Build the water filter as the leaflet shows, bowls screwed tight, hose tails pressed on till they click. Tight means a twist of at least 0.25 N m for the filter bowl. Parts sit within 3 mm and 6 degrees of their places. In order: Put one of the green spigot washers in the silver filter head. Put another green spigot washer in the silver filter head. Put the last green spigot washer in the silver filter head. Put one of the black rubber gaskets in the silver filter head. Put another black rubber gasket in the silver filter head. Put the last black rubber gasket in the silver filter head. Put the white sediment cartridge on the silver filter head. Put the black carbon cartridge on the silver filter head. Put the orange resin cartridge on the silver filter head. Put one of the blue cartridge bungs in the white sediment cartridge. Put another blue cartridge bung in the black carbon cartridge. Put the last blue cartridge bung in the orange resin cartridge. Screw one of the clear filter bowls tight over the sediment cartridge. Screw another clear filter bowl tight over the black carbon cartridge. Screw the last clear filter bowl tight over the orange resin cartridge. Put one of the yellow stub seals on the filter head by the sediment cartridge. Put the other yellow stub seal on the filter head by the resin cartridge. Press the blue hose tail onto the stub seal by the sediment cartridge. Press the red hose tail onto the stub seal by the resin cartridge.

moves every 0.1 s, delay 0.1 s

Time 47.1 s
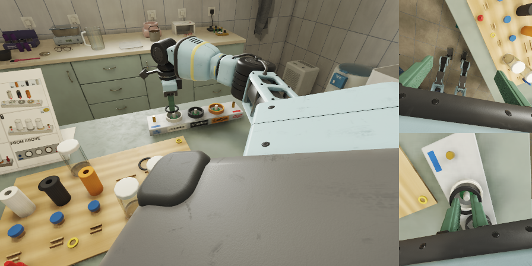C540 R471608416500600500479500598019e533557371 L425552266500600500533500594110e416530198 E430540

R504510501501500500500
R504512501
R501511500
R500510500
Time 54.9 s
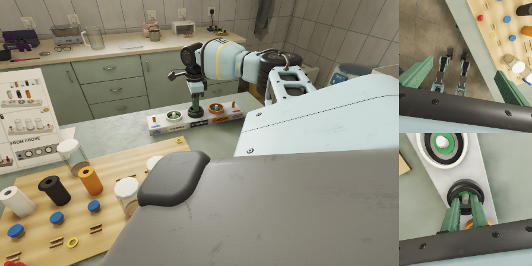C540 R494615424500600499479501598019e548554369 L426552266500600500533500594110e416530198 E430540

R500508500
R500505500
hold
hold
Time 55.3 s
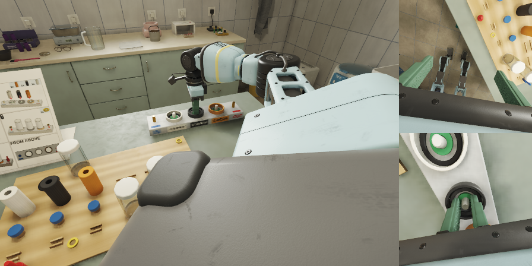C540 R494618424500600499479501598019e548554369 L426552266500600500533500594110e416530198 E430540

hold
R500500500500500500497
hold
hold
hold
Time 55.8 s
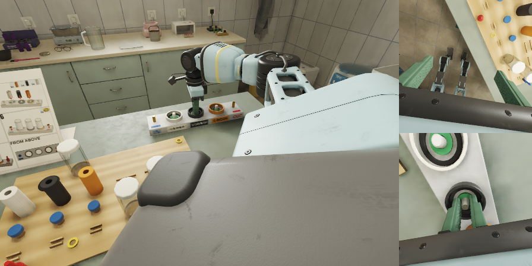C540 R494618424500600499479501598016e548554369 L426552266500600500533500594110e416530198 E430540

hold
hold
R500489500
R498478498
R490471492
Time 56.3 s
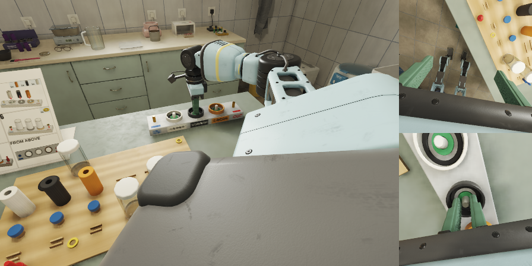C540 R494613423500600499479501598016e548553369 L426552266500600500533500594110e416530198 E430540

R479469484
R468474476500501500500
R462480472500503499494e485499503
R459484470500503500500e480500503
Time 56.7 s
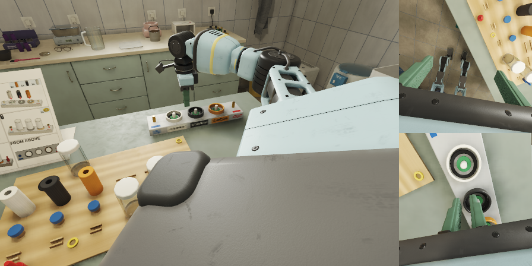C540 R482602413501600500481500598012e544553370 L426552266500600500533500594110e416530198 E430540

R458485469500503500500
R459489467500503499500
R458489468500503500500
R458489468500503500500
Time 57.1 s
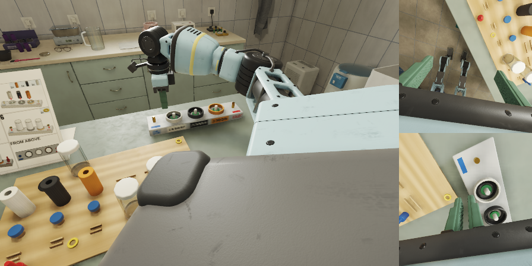C540 R463596399501600500486500599010e533555371 L425552266500600500533500594110e415530198 E430540

R458491468500503500500
R457492468500504500500
R458493468499504500500e464501495
R458493467500503500500e463500493
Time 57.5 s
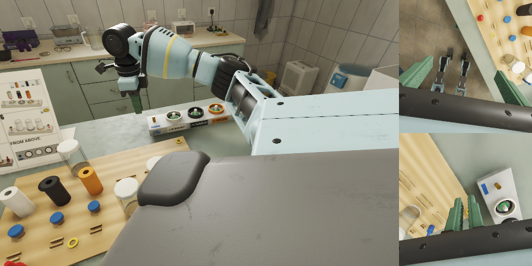C540 R445592385501600500491500600010e517557369 L425552266500600500533500594110e416530198 E430540

R458494467500503501500e462501491
R457496467500503501500e461500489
R458497468500503500500
R458498468500503500500
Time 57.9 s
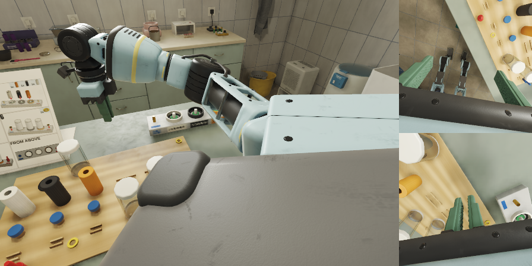C540 R426589370501600500496500600010e500556364 L426551266500600500533500594110e416530198 E430540

R458498468500503500500
R458501467500503500500
R458503467501503500500
R458506467501504500500
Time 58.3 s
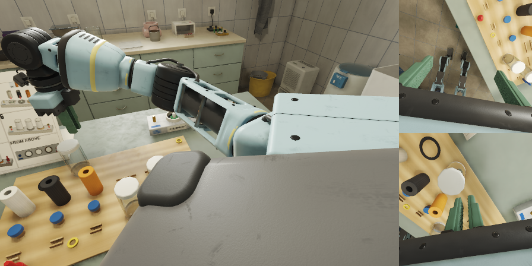C540 R408589355501600500501500600010e481555353 L426551266500600500533500594110e416530198 E430540

R459510468500503501500
R461517470500502501500
R465525473
R477535482501501500500
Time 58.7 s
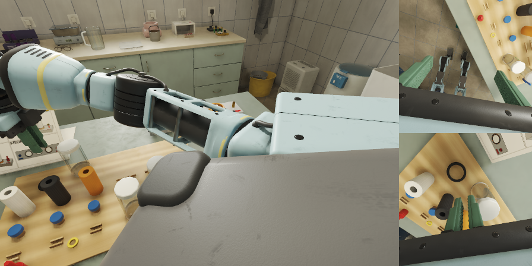C540 R391596341501600500505500600010e466556337 L426551266500600500533500594110e416530198 E430540

R489541491e493513487
R496535498500500501500
R499523500
R501512500
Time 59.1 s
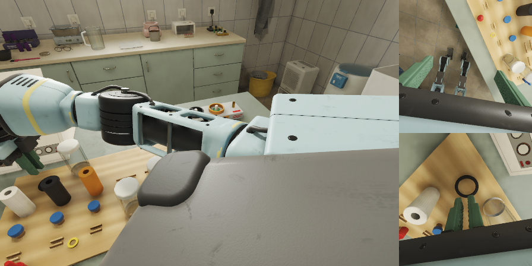C540 R387611339501600500505500600010e464561333 L426552266500600500533500594110e416530198 E430540

R500503500
hold
hold
R500509502
R499518503
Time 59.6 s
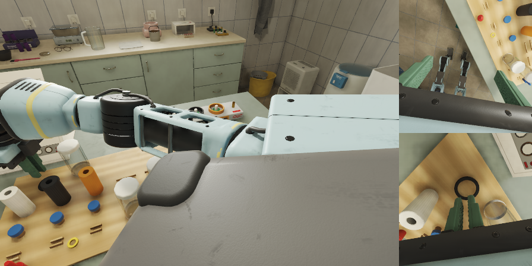C540 R387612339500600500505500600010e464562333 L426552266500600500533500594110e416530198 E430540

R499524502
R500525502
R500520501
R500514500500500500511
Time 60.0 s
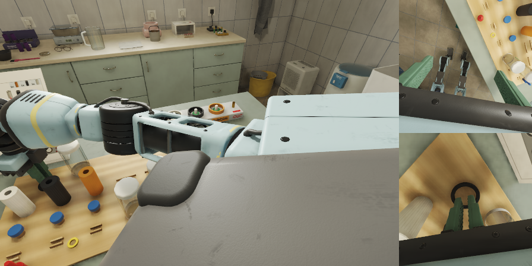C540 R387623340500600500505500600010e463566331 L426552266500600500533500594110e416530198 E430540

hold
R500502500
hold
hold
hold
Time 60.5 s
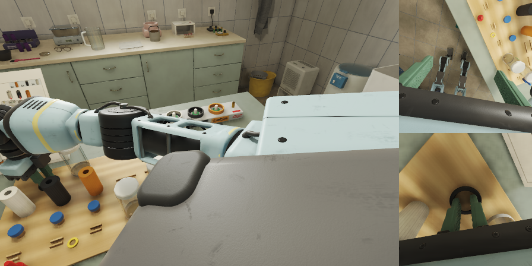C540 R387625340500600500505500600018e463567330 L425552266500600500533500594110e416530198 E430540

R500492500500500500507
R500479500
R499462500
R500453500
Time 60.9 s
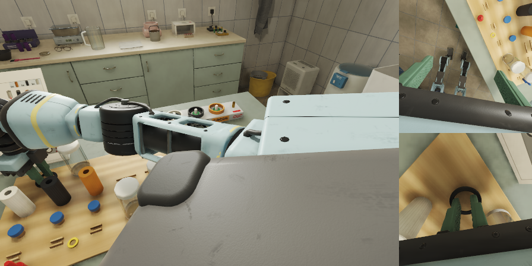C540 R387616340500600500505500600018e464563332 L426552266500600500533500594110e416530198 E430540

R501448501
R505448504
R518457513e516482523
R532469522
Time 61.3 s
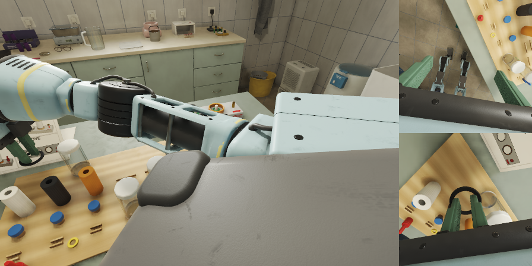C540 R391594343500600500505500600018e466554338 L426552266500600500533500594110e416530198 E430540

R541481529
R543488531
R544493532499500500500e544499535
R545497532e546496532
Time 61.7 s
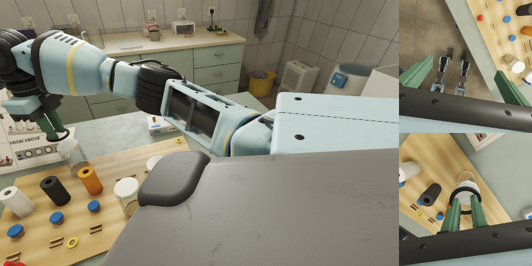C540 R409587356500600500505500600018e483554354 L426551266500600500533500594110e416530198 E430540

R546499532e545499527
R546502531e543503522
R545503531e544502519
R544503531
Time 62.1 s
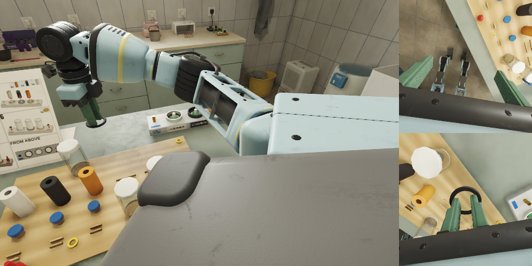C540 R429588370500600500505500600018e503554365 L426552266500600500533500594110e416530198 E430540

R545504531
R545504532
R545506531
R545506531500500500500
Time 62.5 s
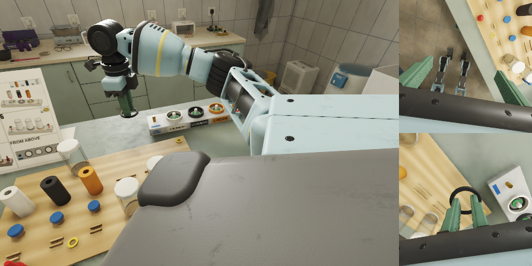C540 R449590384500600500505500600018e522554370 L426551266500600500533500594110e416530198 E430540

R544506531
R544507531
R545508531
R545509531
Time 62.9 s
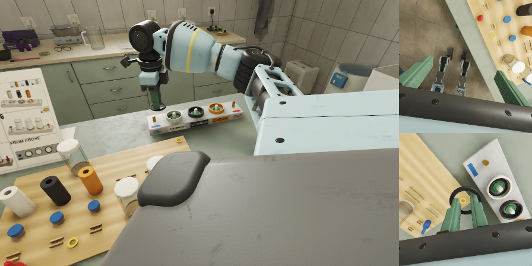C540 R469593398500600500505500600018e539552371 L426551266500600500533500594110e416530198 E430540

R544509531
R544509530
R545510530
R545510531
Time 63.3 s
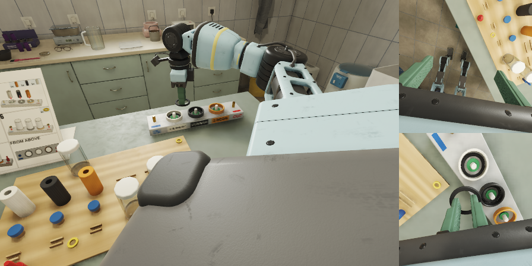C540 R488598412500600500505500600019e551550369 L426551266500600500533500594110e416530198 E430540

R544511531
R543512530
R542513528
R538513525
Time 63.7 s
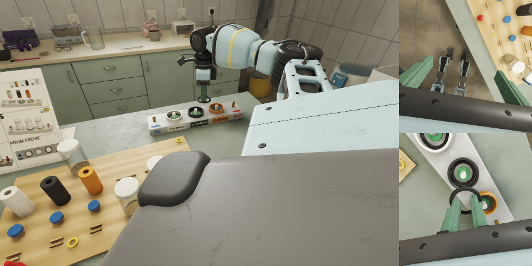C540 R507603426500600500505500600019e557548367 L426551266500600500533500594110e416530198 E430540

R527513518
R514512510
R505507504
R501502501
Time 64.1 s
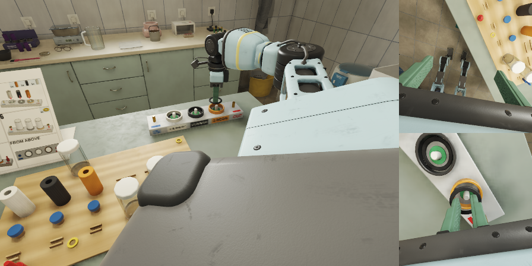C540 R515608431500600500505500600019e557548367 L426551266500600500533500594110e416530198 E430540

hold
hold
R502505500
R504511499
R503512499
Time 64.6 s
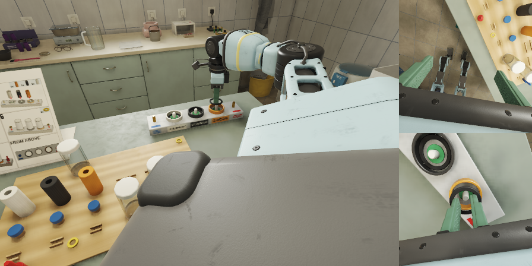C540 R516610431500600500505500600019e558548367 L426551266500600500533500594110e416530198 E430540

R501511500
R500510500
R500510500
R500509500
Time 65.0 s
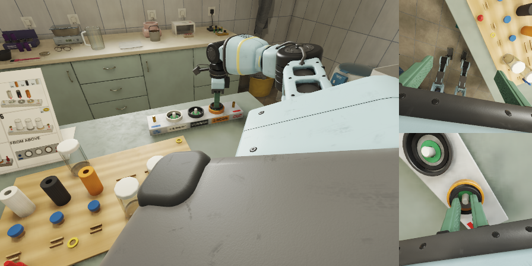C540 R516615431500600500505500600019e557549367 L426551266500600500533500594110e416530198 E430540

R500508500
R500505500
hold
hold
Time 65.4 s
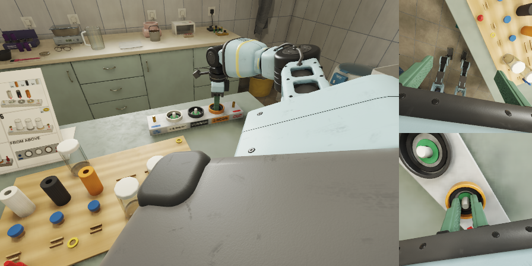C540 R516617431500600500505500600019e557549367 L426551266500600500533500594110e416530198 E430540

hold
R500499500501499500497
hold
R501500500500500500500
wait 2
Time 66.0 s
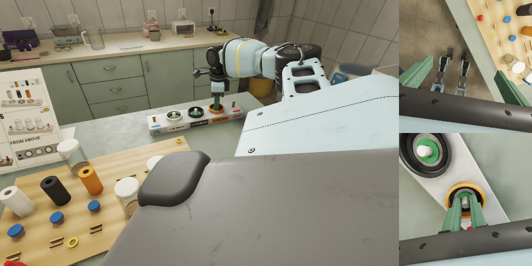C540 R516617431500600501504499600016e557549367 L426551266500600500533500594110e416530198 E430540

hold
R499490500
R497479498
R489473491
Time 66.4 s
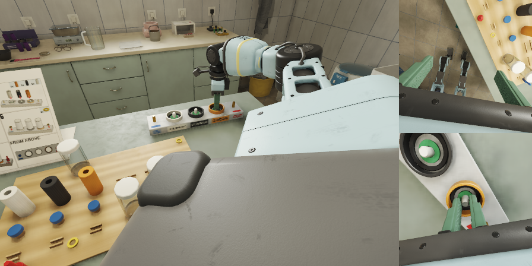C540 R516613431500600501504499600016e558548367 L426551266500600500533500594110e416530198 E430540

R478473482
R469478474
R463484469499500500538
R460489467
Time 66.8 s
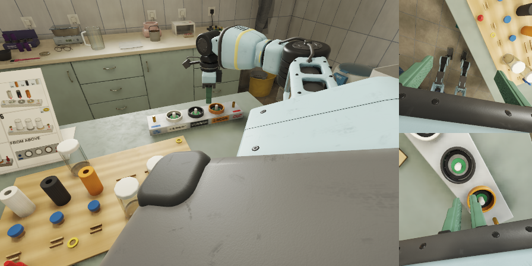C540 R503603420500600500504500600021e559547367 L426551266500600500533500594110e416530198 E430540

R460491467
R459492467500501500500
R459493466
R459493466
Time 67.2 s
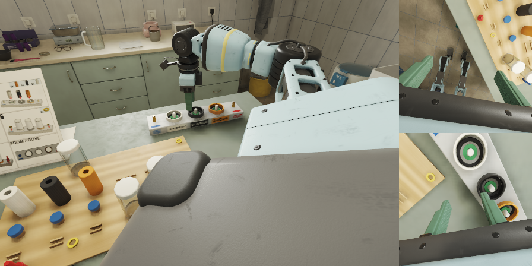C540 R485599404500600501505499600054e553549368 L426551266500600500533500594110e416530198 E430540

R459493466e476507506
R459494466e474506505
R459495466e472506504
R459496466
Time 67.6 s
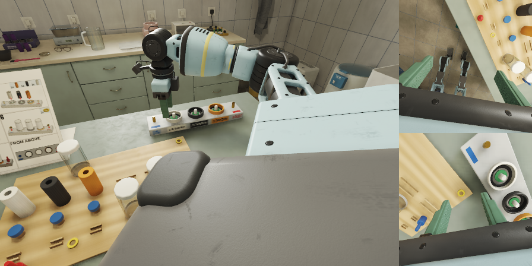C540 R467596389500600500505500600054e541553370 L425552266500600500533500594110e416530198 E430540

R459495466
R460496466
R460496465
R459496465
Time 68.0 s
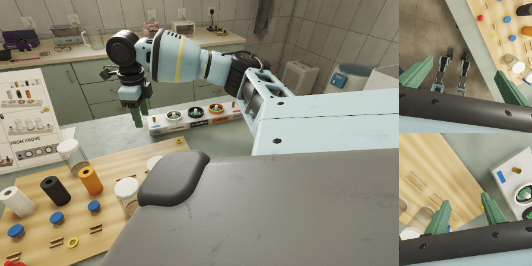C540 R450594374500600500505500600054e525556370 L425552266500600500533500594110e416530198 E430540

R459497466
R459498466
R459498465e456501488
R459498465e458499486
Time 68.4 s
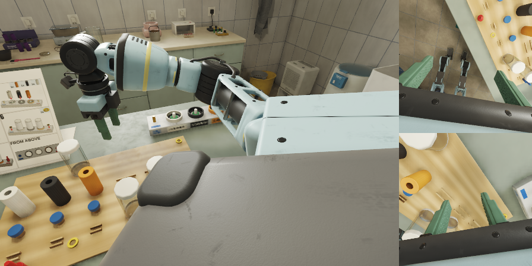C540 R432593358500600500505500600054e506558366 L425552266500600500533500594110e416530198 E430540

R460498466e458499483
R460499466e459495481
R459499466e461489479
R460500466
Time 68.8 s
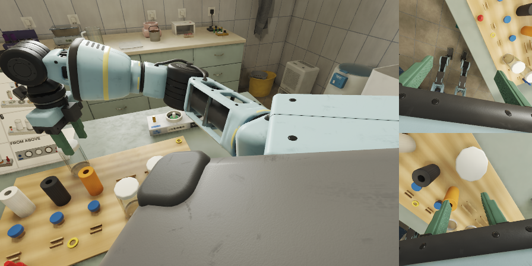C540 R414592342500600500505500600054e487555357 L426552266500600500533500594110e416530198 E430540

R460500465
R459503465500501500500
R460504466
R462506468
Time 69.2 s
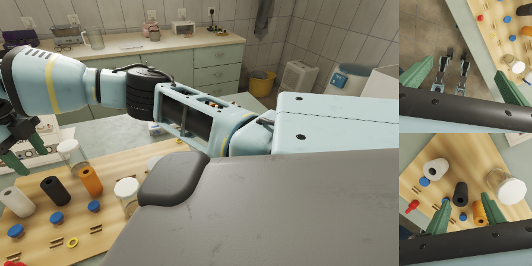C540 R396593327501600500506500600054e470554342 L426552266500600500533500594110e416530198 E430540

R467508471
R477512481
R489513491
R496509497
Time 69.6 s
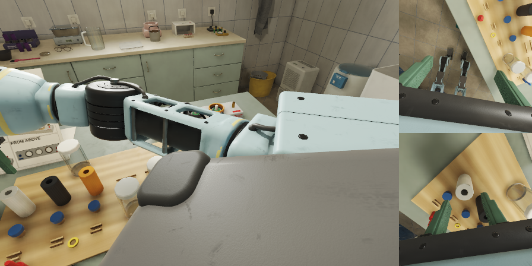C540 R386598318501600500506500600054e461554330 L426552266500600500533500594110e416530198 E430540

hold
hold
hold
R501509501500499500500
R502518502
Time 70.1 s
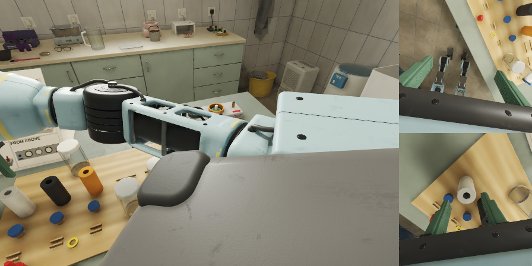C540 R385599318500600500506500600054e461556329 L426552266500600500533500594110e416530198 E430540

R502524501500499500500e503509504
R500525500
R500521500
R500514500
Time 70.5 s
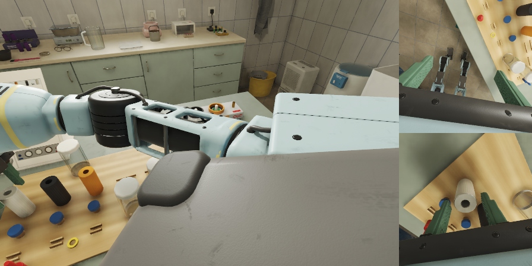C540 R386609318500600500505500600054e462560330 L426551266500600500533500594110e416530198 E430540

R500507501
hold
hold
R500499500500500500475
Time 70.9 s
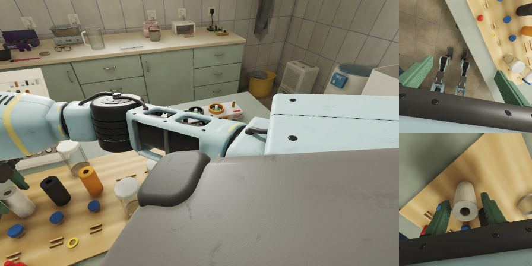C540 R386612318500600500505500600054e462561330 L426551266500600500533500594110e416530198 E430540

hold
R500500500
hold
hold
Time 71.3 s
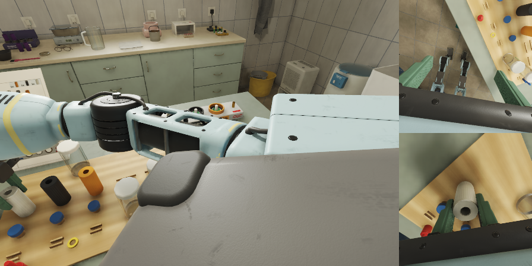C540 R386611318500600500505500600037e462561330 L426551266500600500533500594110e416530198 E430540

hold
R500491500
R500479500
R500465500
R500456501
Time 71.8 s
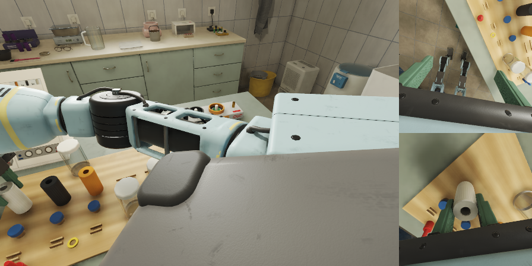C540 R386603318500600500505500600037e462557330 L426551266500600500533500594110e416530198 E430540

R505453506
R511456512
R520466523e517483523
R528476532
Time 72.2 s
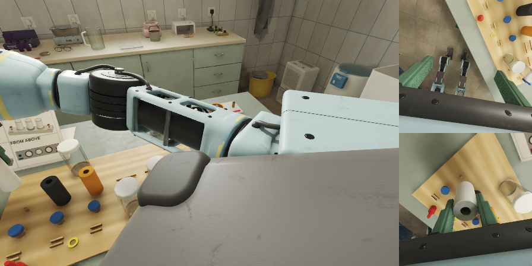C540 R391584324500600500505500600037e465548336 L426552266500600500533500594110e416530198 E430540

R532485538e531492535
R533491539e532493533
R533494538e534498530
R534497538e533501527
